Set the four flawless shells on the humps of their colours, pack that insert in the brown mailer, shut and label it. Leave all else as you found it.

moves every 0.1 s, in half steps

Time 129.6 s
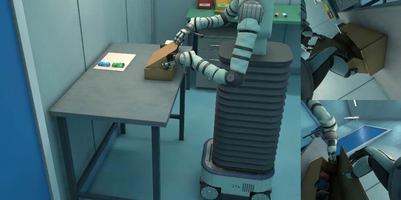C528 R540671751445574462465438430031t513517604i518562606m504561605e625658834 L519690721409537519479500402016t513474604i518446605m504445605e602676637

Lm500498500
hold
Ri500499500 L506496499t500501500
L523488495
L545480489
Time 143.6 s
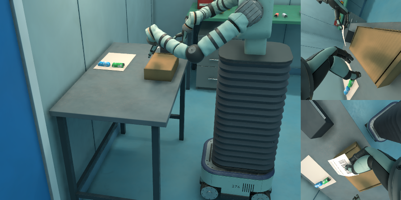C528 R532677774407534513534594495000t513535604i517544605m504543605e600644832 L501681735466593516468505405041t513488605i518434605m504434605e556651655

R470498404499500496500
R472498406
R474498414500500498500
R480498433
R488498453498500498500
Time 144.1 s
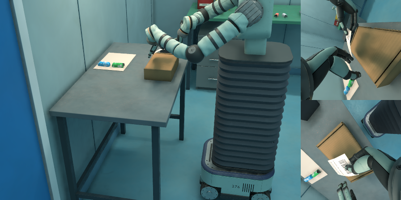C528 R525677751408537513537593495000t513535604i517544605m504543605e585647811 L501681735466593517468505405041t513488605i518434605m504434605e556651655

R495496478
R501496496t500510496
hold
R502498502500500500500
hold
hold
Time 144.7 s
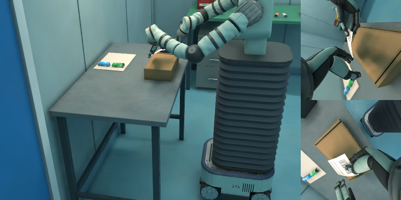C528 R524677750408537513537593495000t513535604i517544605m504543605e583646808 L501681735466593517468505405041t513488605i518434605m504434605e556651655

hold
R502496502 L504496499
R503496503 L504494501
L504494501
hold
hold
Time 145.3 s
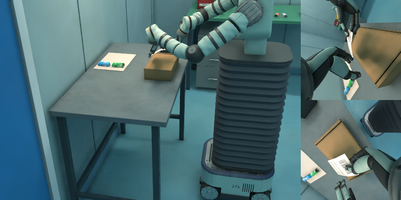C528 R524677750408537513537593495000t513535604i517544605m504543605e583646808 L501681735466593517468505405041t513488605i518434605m504434605e556651655

R504520501 L508504519
R504540501 L517512539
R508542500 L523518559500500500500
R512540499 L527522570
R514534499 L526524564e511514553
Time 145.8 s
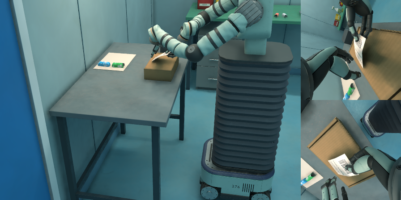C528 R526687750408537513537593495000t513535604i517544605m504543605e586650808 L505685747467593517468505405041t513488605i518434605m504434605e556653663

R514526497 L520526547
R509514496 L514528526
L508530509
L504530501
Rt499507498i500494498m500497499 L502528498
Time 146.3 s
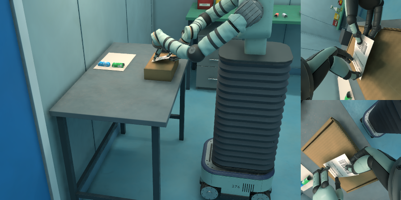C528 R527691750408537513537593495000t513535604i517544605m504543605e587652808 L508694754467593517468506405041t513488605i518434605m504434605e560656670

Rt500502499i500498499m500499499 L502514500
Rt500499500i500501500m500501500 L502506500t500499500
Rt500499500m500502500
Rt500498500i500502500m500502500 Lt502498500
Rt500498500i500502500m500503500 Lt503498500
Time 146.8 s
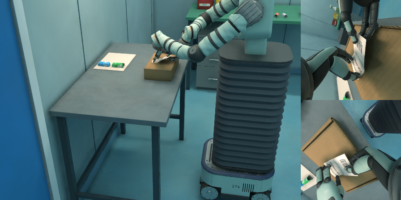C528 R527691750408537513537593495000t513533604i517546605m503544605e587652808 L508696754466593516468505405041t510488604i518434605m504434605e560656670

Rt500494500i500506500m500507500
Rt500489500i500512499m500512500 Lt504498500
Rt500491500i500513499 L502502500
Ri500511499 Lt505498500
Ri500507500m500503500
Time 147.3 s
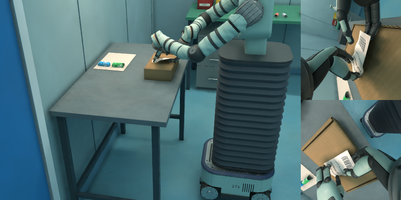C528 R527691750408537513537593495022t513523604i517560604m504556605e587652808 L508696754466593516468505405040t511487604i518434605m504434605e560656670

Rt500498501m500503501 Lt505498500
Ri501499501
R502496502i501496501 Lt506498500
R500492502i500495501m500502500
R498488500
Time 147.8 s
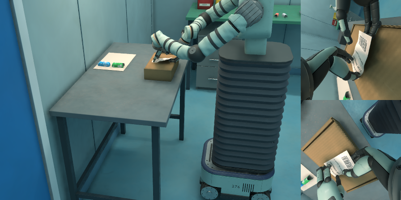C528 R527691750408537513537593495026t513521605i518560605m504558606e587652808 L508696754466593516468505405040t511487604i518434605m504434605e560656670

R500486500i500497500
R516490497m500499500 Lt506498501
R535496493e514516499 Lt507498501
R550498487
R552500487i500501500
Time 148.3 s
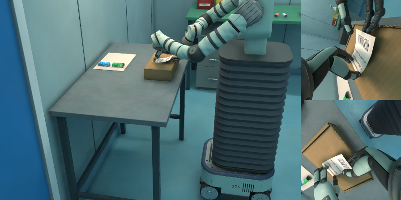C528 R533689748408537513537593495024t513521605i518557605m504558605e589654808 L508695754466593516468505405040t513487605i518434605m504434605e560656670

R547516488i500501500
R537534492
R522542495
R506542499
R491526504 Lt505499500
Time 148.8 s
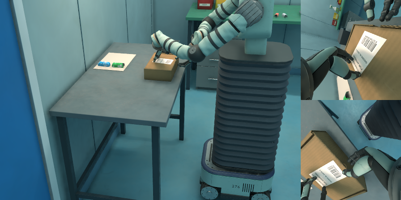C528 R541698746408537513537593495024t513520605i518558605m504558605e594659807 L508695754466593516468505405040t513487605i518434605m504434605e560656670

R483508506 L506504499
R488500502 L520504496
L537502490
R502496500 L549502488
L550502487t507498499
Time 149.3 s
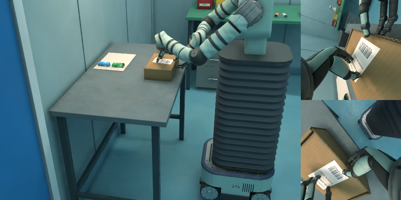C528 R539700747408537513537593495024t513520605i518558605m504558605e593658807 L514696752466593516468505405041t512488605i518434605m504434605e563660666

L553502489
L551502489
L545500490
R502494502t500498500i500502500m500502500 L539496492t505499500i500496500m500496500
R515480501t500493500i500509500m500508500 L525480495t505505500i500491500m500491500
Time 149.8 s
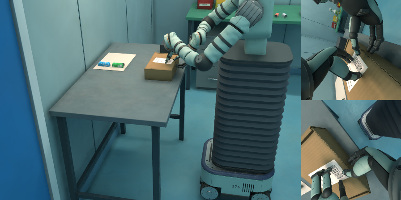C528 R539699747408537513537593495025t513520605i518559605m504558605e593658808 L526696749466593516468505405043t516490604i518434605m504434605e568664659

R528464506t500488500i500514500m500513500 L509460494t503508500i500491500m500491500
R524452536i500510500 L498440480t497507500
R512448567 L492432461t495504500e481478469
R505450583 L488438443t495501500
R500452588 L486446432
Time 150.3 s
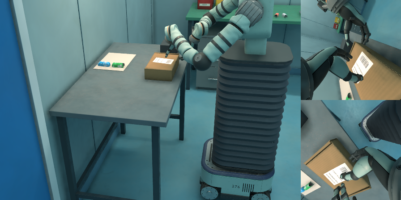C528 R543687760408537513537593494049t513509605i518571606m503571605e597653820 L526681741466593517468505405059t514497604i518425605m504425605e564659651

R497452584 L485452430
R498454578e530456565 L486458433
R499464564e529466549 L489468447
R501476543 L493476465
R501486522 L496486482
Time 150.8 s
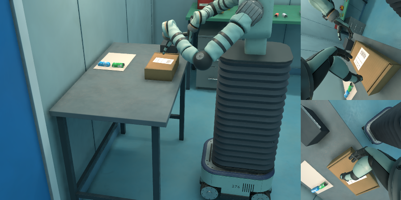C528 R542677779408537513537593495050t513508605i518571606m503571605e604642836 L522672726467593517468506405059t513497604i518425605m504425605e563653638

hold
L502498500
hold
hold
hold
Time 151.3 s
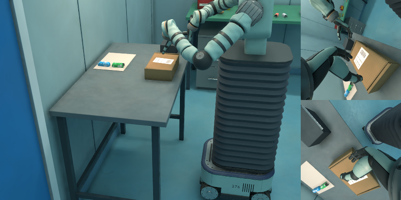C528 R542677780408537513537593495050t513508605i518571606m503571605e604641837 L522671725467593517468505405059t513497604i518425605m504425605e563653638

hold
hold
hold
hold
hold
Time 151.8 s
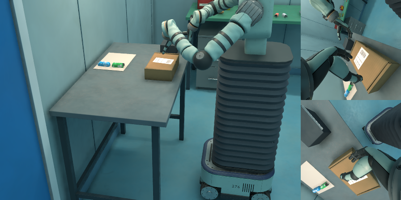C528 R542677780408537513537593495050t513508605i518571606m503571605e604641837 L522671725467593517468505405059t513497604i518425605m504425605e563653638

done
